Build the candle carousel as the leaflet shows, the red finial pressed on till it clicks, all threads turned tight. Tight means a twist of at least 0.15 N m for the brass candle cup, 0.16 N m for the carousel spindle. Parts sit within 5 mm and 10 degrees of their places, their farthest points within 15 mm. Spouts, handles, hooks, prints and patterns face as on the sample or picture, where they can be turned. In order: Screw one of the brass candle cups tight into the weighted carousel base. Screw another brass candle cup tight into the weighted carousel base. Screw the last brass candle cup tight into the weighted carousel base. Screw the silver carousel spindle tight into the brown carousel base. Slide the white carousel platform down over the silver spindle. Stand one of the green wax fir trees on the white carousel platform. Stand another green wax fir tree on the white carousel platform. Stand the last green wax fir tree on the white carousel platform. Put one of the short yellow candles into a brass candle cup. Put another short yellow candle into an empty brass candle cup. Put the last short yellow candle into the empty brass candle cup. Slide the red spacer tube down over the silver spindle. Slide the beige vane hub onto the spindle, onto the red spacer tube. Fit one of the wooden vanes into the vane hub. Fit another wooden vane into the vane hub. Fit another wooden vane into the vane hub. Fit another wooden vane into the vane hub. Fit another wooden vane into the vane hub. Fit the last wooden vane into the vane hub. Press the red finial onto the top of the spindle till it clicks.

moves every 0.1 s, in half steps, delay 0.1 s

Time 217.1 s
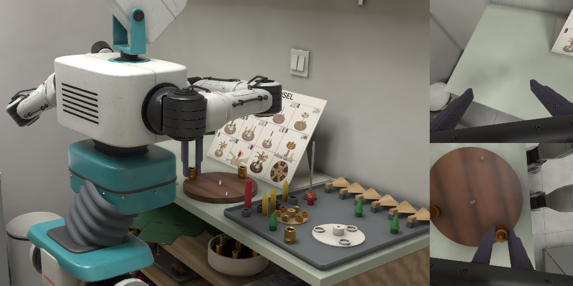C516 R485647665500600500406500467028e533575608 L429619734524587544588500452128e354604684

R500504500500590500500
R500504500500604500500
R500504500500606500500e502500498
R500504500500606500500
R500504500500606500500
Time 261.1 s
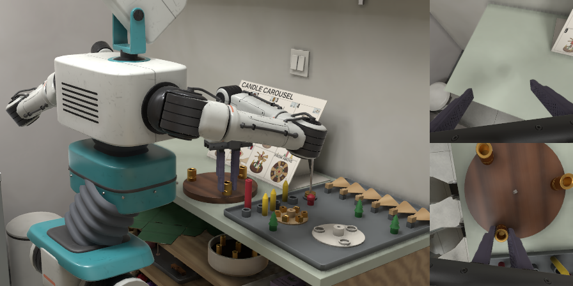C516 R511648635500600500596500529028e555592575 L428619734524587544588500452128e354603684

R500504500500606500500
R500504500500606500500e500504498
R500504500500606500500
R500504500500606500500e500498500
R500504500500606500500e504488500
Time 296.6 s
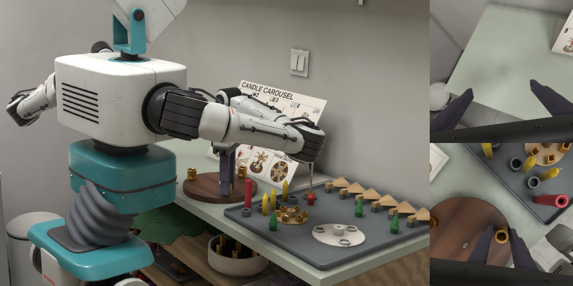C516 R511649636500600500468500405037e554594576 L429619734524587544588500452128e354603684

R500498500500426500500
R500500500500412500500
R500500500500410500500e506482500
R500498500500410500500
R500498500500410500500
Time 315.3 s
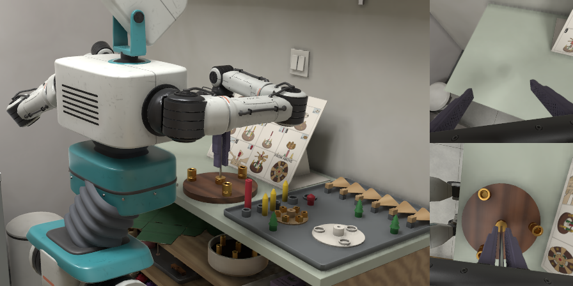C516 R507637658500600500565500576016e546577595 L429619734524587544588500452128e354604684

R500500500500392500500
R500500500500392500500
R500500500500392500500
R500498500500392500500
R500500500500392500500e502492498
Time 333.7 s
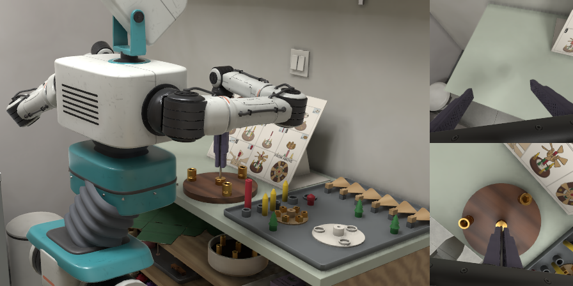C516 R507638658500600500592500460006e546578595 L429619734524587544588500452128e354604684

R500502500500600500500
R500502500500602500500e500502500
R500502500500602500500
R500502500500600500500
R500502500500600500500
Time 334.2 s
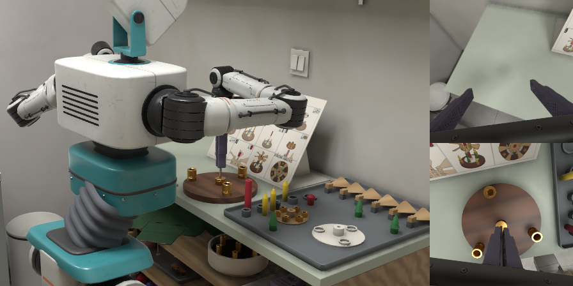C516 R507638658500600500510500401006e546579595 L429619734524587544588500452128e354604685

R500502500500602500500e498502502
R498504500500594500500
R500504500500558500500
R500502500500520500500
hold
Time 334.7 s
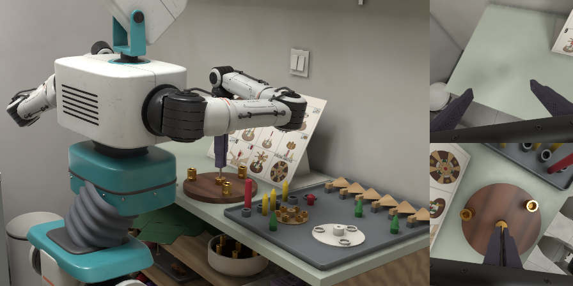C516 R507638658500600500441500420006e546580595 L429619734524587544588500452128e354604684

hold
R500502500500500500510
hold
hold
hold
hold
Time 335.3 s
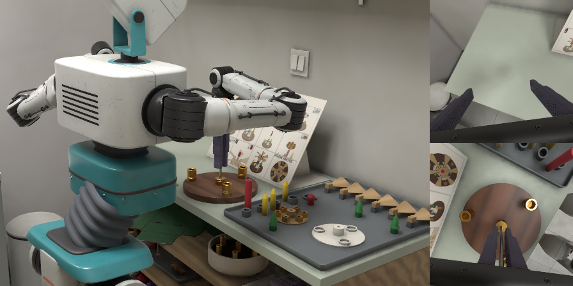C516 R507638658500600500440500420016e546580595 L429619734524587544588500452128e354604684

hold
R500500500500474500500
R500500500500432500500
R500498500500402500500
R500498500500394500500e500488502
R500498500500394500500
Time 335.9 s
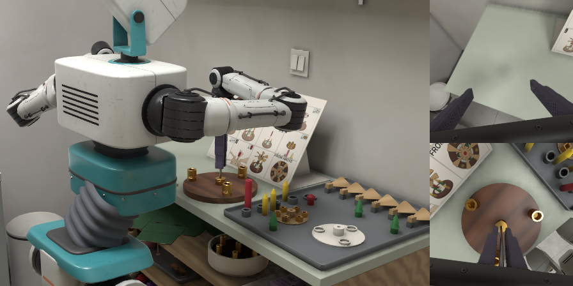C516 R506638658500600500491500400016e546579595 L429619734524587544588500452128e354604685

R500498500500394500500
R500500500500416500500
R500500500500460500500
hold
hold
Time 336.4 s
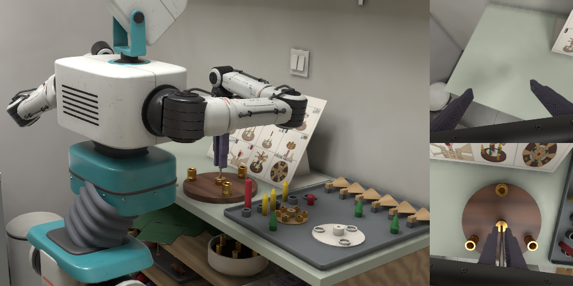C516 R506638658500600500556500417016e546579595 L429619734524587544588500452128e354604685

R502500500500500500485
hold
hold
hold
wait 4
R500500500
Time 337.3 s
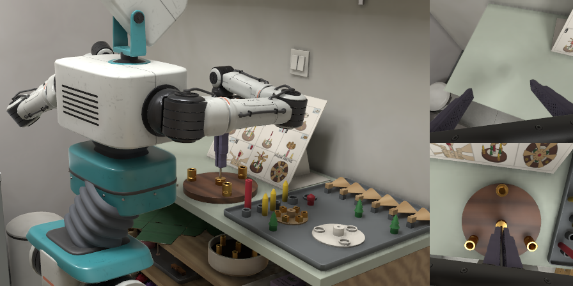C516 R507638658500600500556500417006e546579595 L429619734524587544588500452128e354604685

hold
R500500500500526500500
R500502500500570500500
R500502500500598500500e500500500
R500502500500606500500
R500502500500608500500
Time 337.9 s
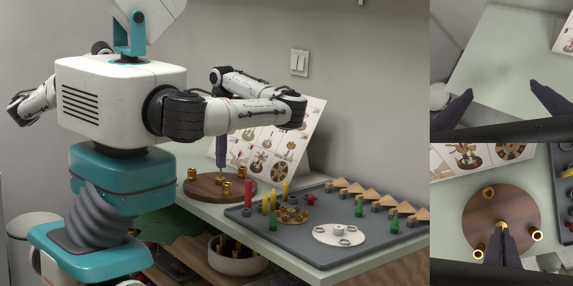C516 R507638658500600500515500401006e546579595 L429619734524587544588500452128e354604685

R498504500500608500500
R498504500500584500500
R498504502500540500500e500498500
hold
hold
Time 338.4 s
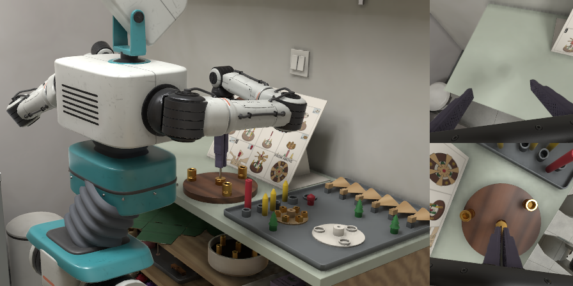C516 R507638658500600500440500420006e546580595 L429619734524587544588500452128e354604684

R500504500500500500538
hold
hold
hold
hold
hold
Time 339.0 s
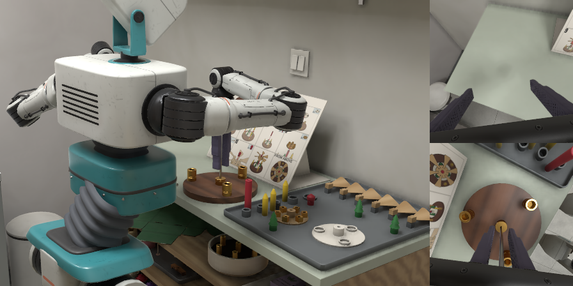C516 R507638658500600500440500420042e546580595 L429619734524587544588500452128e354604684

hold
R500500502502492504500
R500500502504482508500
R500502502507468512500
R500502502509454515500
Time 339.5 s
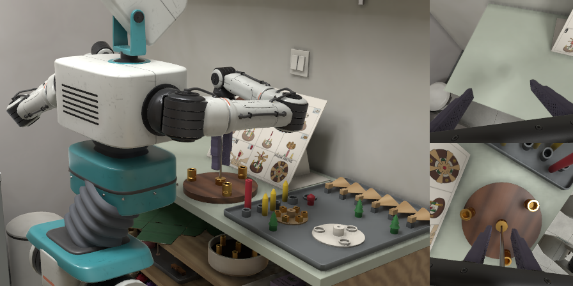C516 R507638658496600502448500415044e548581592 L429619734524587544588500452128e354604684

R500502500509446521500
R500504500507444524500
R498512498503446524500
R498520498501450520500
R500536498501468512500
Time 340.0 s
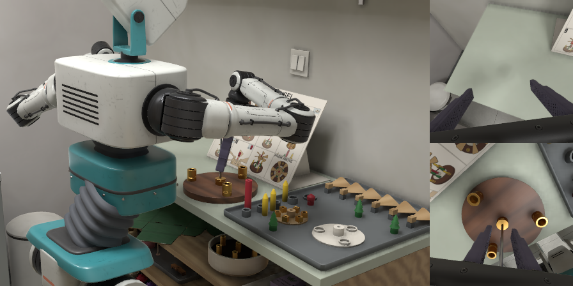C516 R506640658476597502491500400044e550586588 L429619734524587544588500452128e354604684

R500550498
R500544500
R500530500500500500460
R500514500500500500460
R500504500500500500460
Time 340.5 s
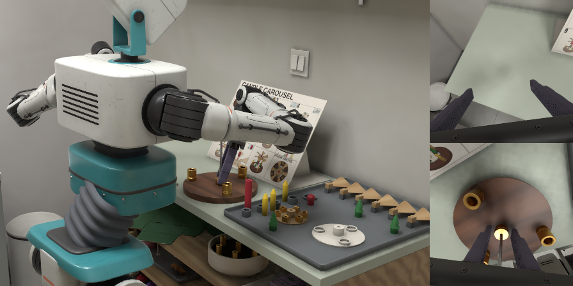C516 R506650658471596498506500400044e548593588 L429619734524587544588500452128e354604684

hold
R500500500500500500465
hold
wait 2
R500502500500514500500
R500506500500526500500
